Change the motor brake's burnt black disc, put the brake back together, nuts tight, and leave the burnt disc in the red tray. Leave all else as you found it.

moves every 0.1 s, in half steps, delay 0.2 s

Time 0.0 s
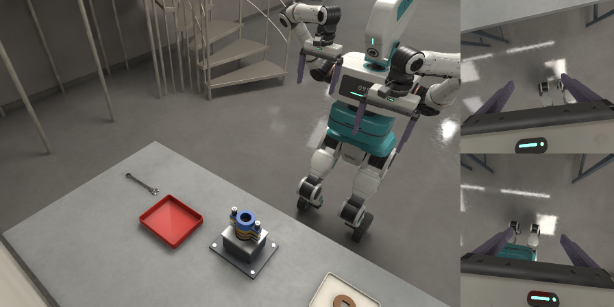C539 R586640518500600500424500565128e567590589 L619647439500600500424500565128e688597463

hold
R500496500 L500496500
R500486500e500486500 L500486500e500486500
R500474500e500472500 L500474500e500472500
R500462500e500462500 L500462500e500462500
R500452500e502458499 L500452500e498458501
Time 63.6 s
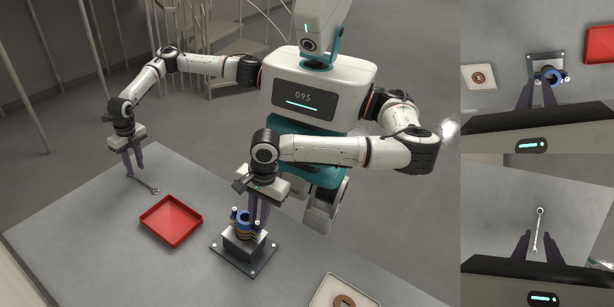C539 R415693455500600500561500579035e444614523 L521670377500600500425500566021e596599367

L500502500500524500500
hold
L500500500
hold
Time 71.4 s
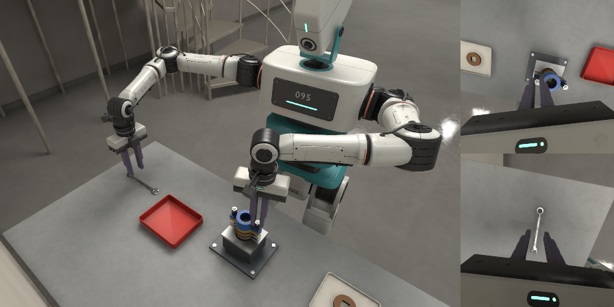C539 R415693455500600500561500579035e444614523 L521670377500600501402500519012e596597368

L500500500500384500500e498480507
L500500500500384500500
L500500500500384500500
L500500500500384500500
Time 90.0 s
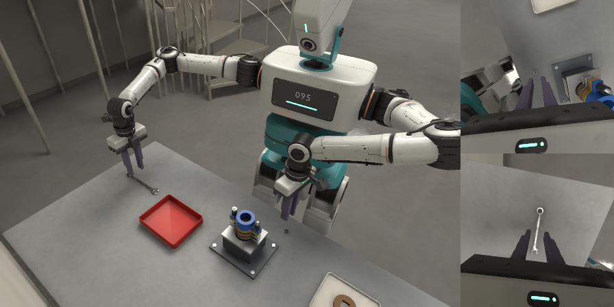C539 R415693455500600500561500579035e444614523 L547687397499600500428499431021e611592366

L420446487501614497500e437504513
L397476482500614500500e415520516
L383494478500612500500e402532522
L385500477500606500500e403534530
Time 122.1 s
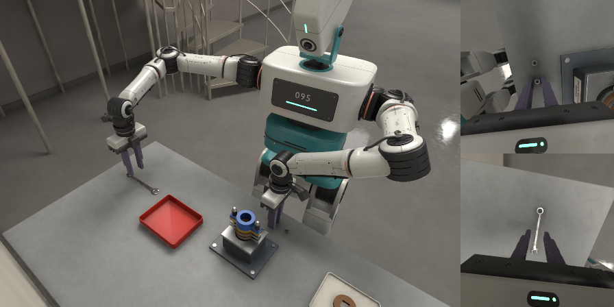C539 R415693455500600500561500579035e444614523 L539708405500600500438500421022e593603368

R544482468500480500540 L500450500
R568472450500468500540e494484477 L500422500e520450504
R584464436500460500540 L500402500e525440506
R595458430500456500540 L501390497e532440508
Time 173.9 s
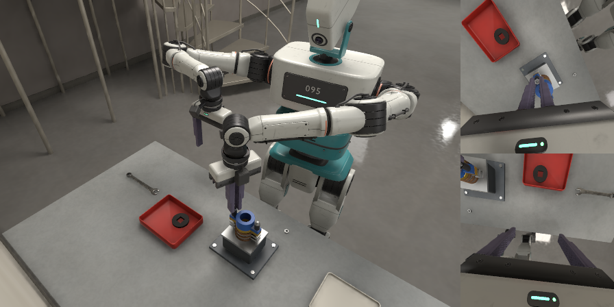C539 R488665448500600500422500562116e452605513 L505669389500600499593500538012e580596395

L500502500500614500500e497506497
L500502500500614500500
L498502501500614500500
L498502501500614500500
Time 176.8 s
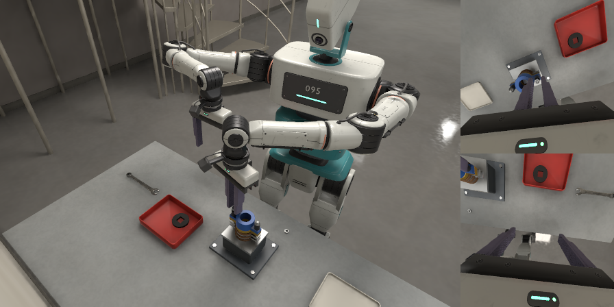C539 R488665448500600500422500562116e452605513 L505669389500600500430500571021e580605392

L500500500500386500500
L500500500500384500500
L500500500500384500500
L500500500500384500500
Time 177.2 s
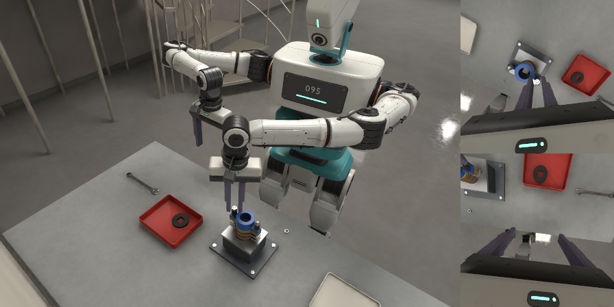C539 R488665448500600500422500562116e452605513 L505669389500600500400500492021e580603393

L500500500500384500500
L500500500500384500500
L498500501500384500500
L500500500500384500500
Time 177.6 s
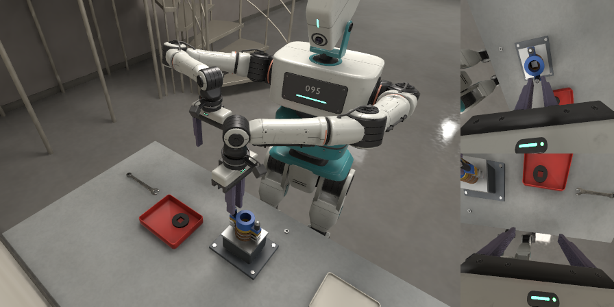C539 R488665448500600500422500562116e452605513 L505669389500600500442500418021e580602393

L500500500500384500500
L500500500500384500500
L500500500498386501500
L500500500498386501500
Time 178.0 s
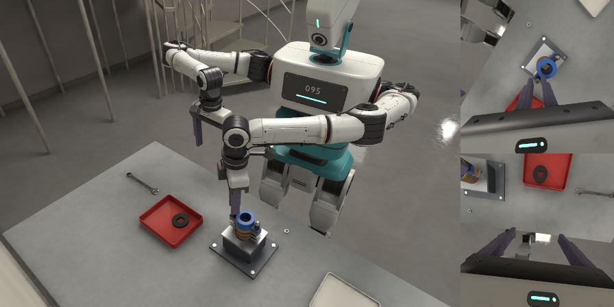C539 R488665448500600500422500562116e452605513 L505669389500600500526500403021e580600393

L500500500500384500500
L500500500500384500500
L500498500500384500500e500484506
L500500500500384500500
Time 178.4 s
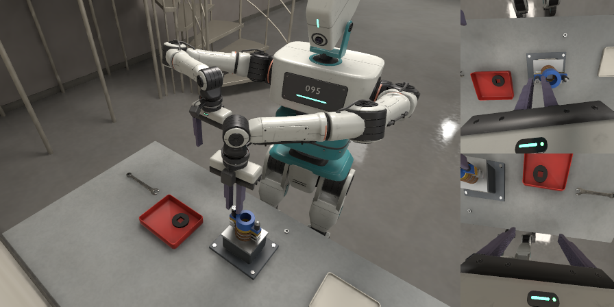C539 R488665448500600500422500562116e452605513 L505669389500600500590500457021e580599394

L500500500500384500500
L500500500500384500500
L500500500500384500500
L500500500500392500479
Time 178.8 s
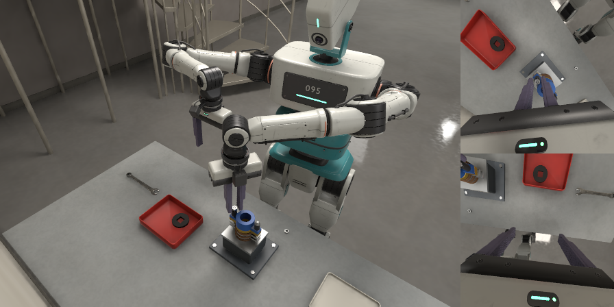C539 R488665448500600500422500562116e452605513 L505669389500600500591500542021e580596395

L500500500500434500500
L500498500500476500500
hold
hold
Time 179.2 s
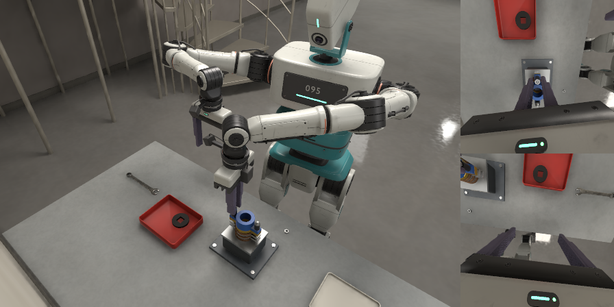C539 R488665448500600500422500562116e452605513 L505669389500600500549500587019e580594396

hold
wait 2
L500500500500550500500
L500500500500598500500
L500500500500614500500
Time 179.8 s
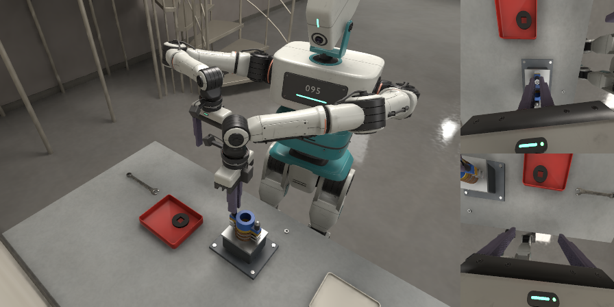C539 R488665448500600500422500562116e452605513 L505669389500600500553500585012e580594396

L499500498500616500500
L499500498500616500500
L499500498500616500500
L499500498501616502500
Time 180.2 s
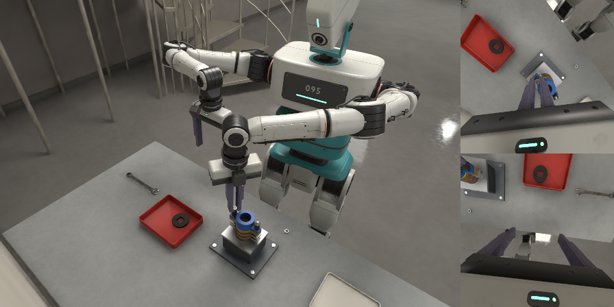C539 R488664448500600500422500562116e452605513 L505669389501600500599500515012e580596395

L499500498501616502500
L497500499500616500500
L497500499500616500500
L497500499501616502500
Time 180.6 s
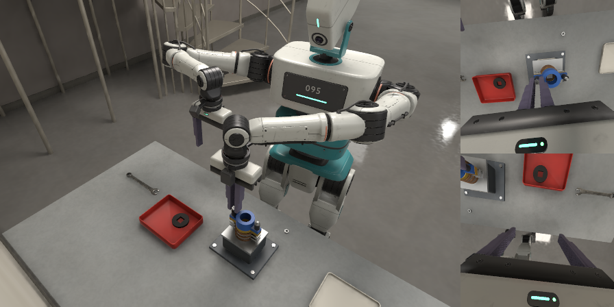C539 R488664448500600500422500562116e452605513 L506669389500600500575500434012e580599394

L497500499501616502500
L497500499501616502500
L498500501501616502500
L498500501501616502500
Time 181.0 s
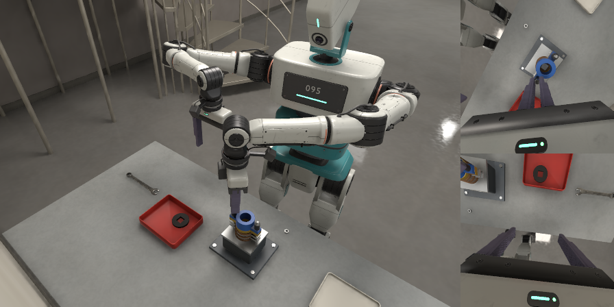C539 R488664448500600500422500562116e452605513 L506669389500600500498500400012e580601393

L498500501500616500500e499498503
L498500501500616500500
L498500501500616500500
L499500503500616500500
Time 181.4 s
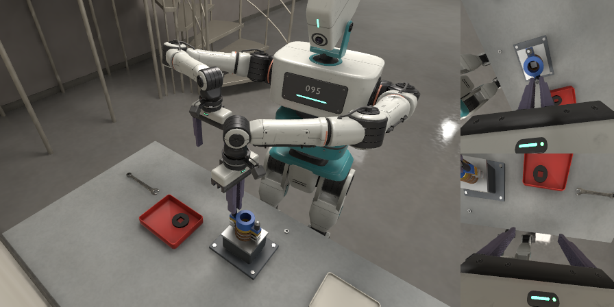C539 R488665448500600500422500562116e452605513 L506669389500600500429500429012e581602392

L499500503500616500500
L499500503500616500500
L501500502502616499500
L501500502502616499500
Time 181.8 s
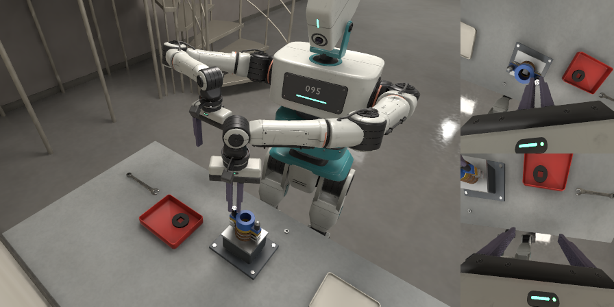C539 R488665448500600500422500562116e452605513 L505670389500600500402500520012e580603392

L501500502500608500510
L501500502500568500509
L501500502500524500500
L501500502500504500500
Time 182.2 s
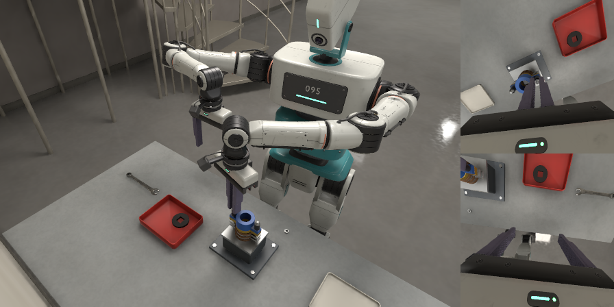C539 R488665448500600500422500562116e452605513 L505670389500600500446500584012e580605392

hold
hold
hold
hold
L500500500500452500500
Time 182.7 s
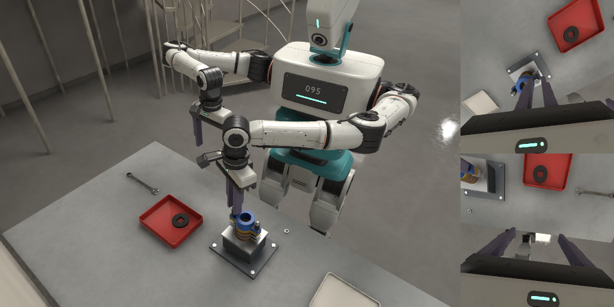C539 R488665448500600500422500562116e452605513 L505670389500600500450500587021e580605392

L500500500500404500500
L500500500500386500500
L500500500500384500500
L500500500500384500500
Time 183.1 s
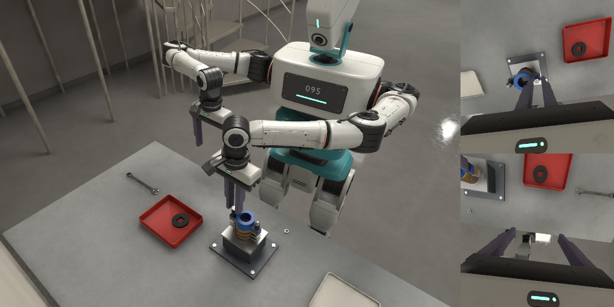C539 R488665448500600500422500562116e452605513 L505670389500600500417500556021e580605392

L500500500500384500500
L500500500500384500500
L499500498501384502500e502488499
L499500498501384502500
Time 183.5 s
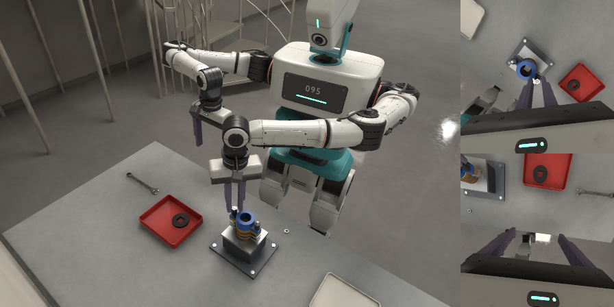C539 R488665448500600500422500562116e452605513 L505670389500600500404500472021e580604392

L500500500500384500500
L499500503500384500500
L500500500500384500500
L502500499500384500500
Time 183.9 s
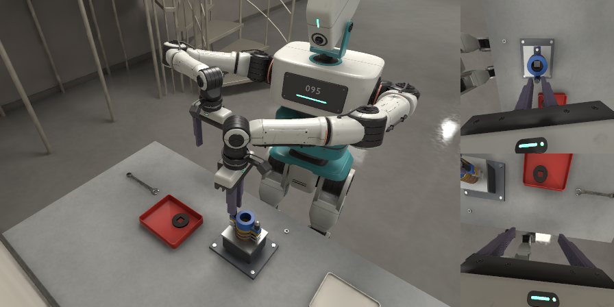C539 R488665448500600500422500562116e452605513 L505670389500600500460500408021e581602393

L500500500501384502500
L500500500500384500500
L499500498500384500500
L500500500500386500500
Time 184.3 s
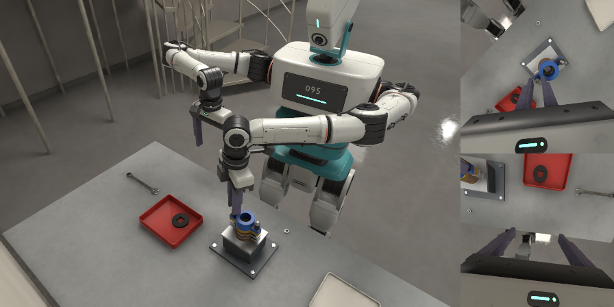C539 R488665448500600500422500562116e452605513 L505670389499600500545500411021e581600393

L500500500500386500500
L500498500500384500500e498484507
L500498500500384500500
L501500502500384500500
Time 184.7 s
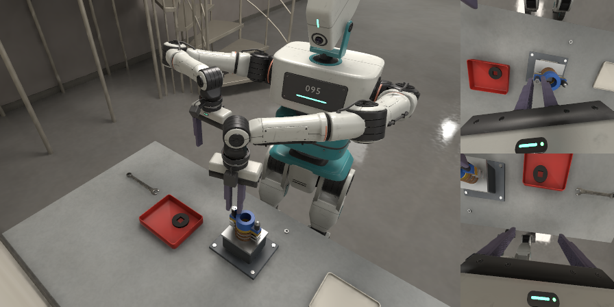C539 R488665448500600500422500562116e452605513 L505670389500600500597500476021e580599394

L501500502500384500500
L500500500500384500500
L500500500500392500479
L500500500500432500500
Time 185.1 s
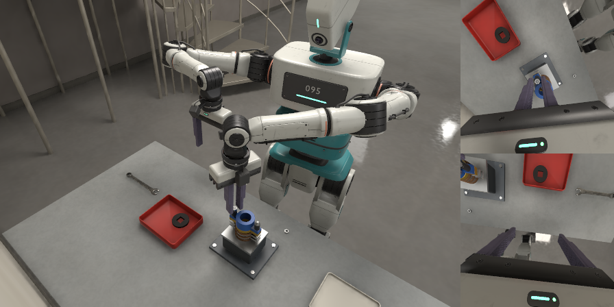C539 R488665448500600500422500562116e452605513 L505669389500600499580500559021e580595395

hold
hold
hold
hold
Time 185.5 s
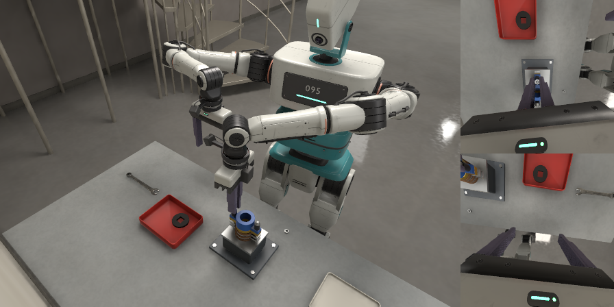C539 R488665448500600500422500562116e452605513 L505670389500600499550501587012e580594396

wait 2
L500500500500548500500
L500500500500596500500
L500500500499614498500
L500500500500616500500
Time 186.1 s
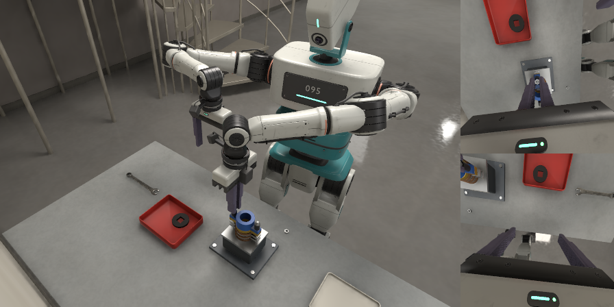C539 R488665448500600500422500562116e452605513 L505670389500600499562501578012e580595395

L499500498500616500500
L499500498500616500500
L499500498500616500500
L499500498500616500500
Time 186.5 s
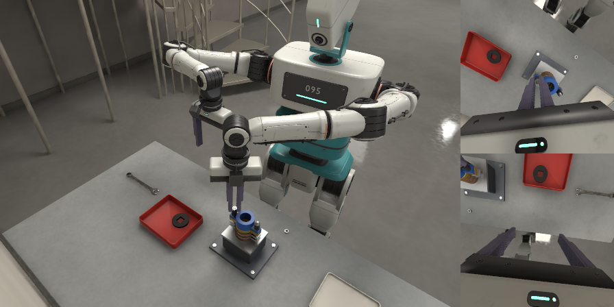C539 R488664448500600500422500562116e452605513 L505670389500600500600500493012e580597394

L497500499500616500500
L497500499500614500500
L497500499500614500500
L497500499501616502500
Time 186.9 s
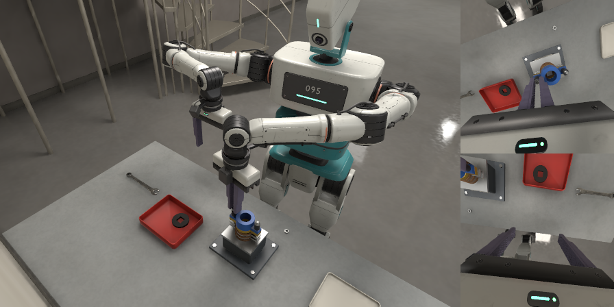C539 R488664448500600500422500562116e452605513 L506670389500600500558500419012e581600393

L498500501501616502500
L498500501500616500500e501498502
L498500501500616500500
L498500501500616500500
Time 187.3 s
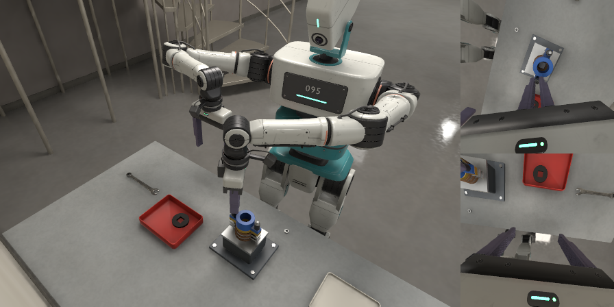C539 R488665448500600500422500562116e452605513 L506670389500600500476500403012e581602392

L498500501500616500500
L498500501500616500500
L499500503500616500500
L499500503502616499500
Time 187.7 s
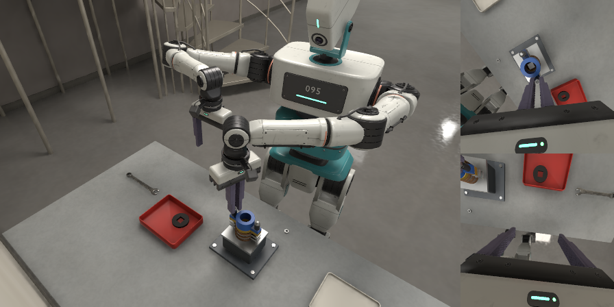C539 R488664448500600500422500562116e452605513 L506670389500600500410500456012e580602393

L499500503502616499500
L501500502500616500500
L501500502500616500500
L501500502500608500510
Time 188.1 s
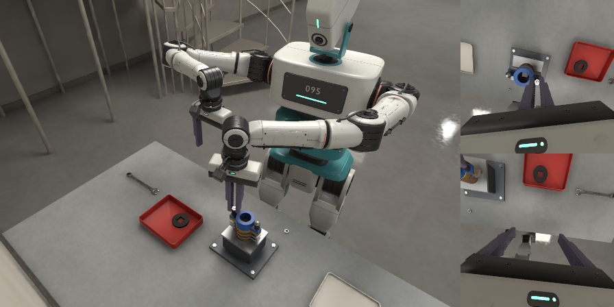C539 R488665448500600500422500562116e452605513 L505670389500600500409500541012e580604392

L501500502502568499509
L501500502502524499500
L501500502500504500500
hold
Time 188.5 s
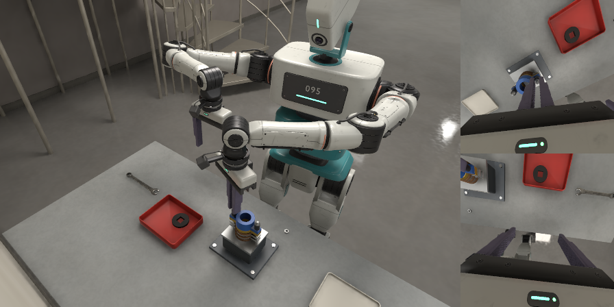C539 R488665448500600500422500562116e452605513 L505670389500600500450500587012e580605392

hold
hold
hold
L500500500500450500500
L500500500500402500500
